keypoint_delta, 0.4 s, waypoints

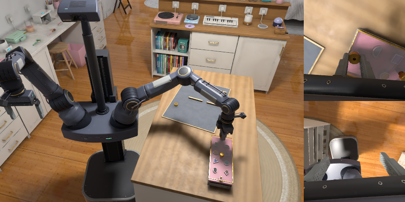R -534 699 738, 0 100 0, -100 0 -2, 110. L 376 1023 898, 0 100 0, 7 0 -100, 23. Base. Camera 1983, -1 65 76, 100 1 0

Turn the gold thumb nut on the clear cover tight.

R500500500500500500500500500 L500500500481500529517500469 B500500500
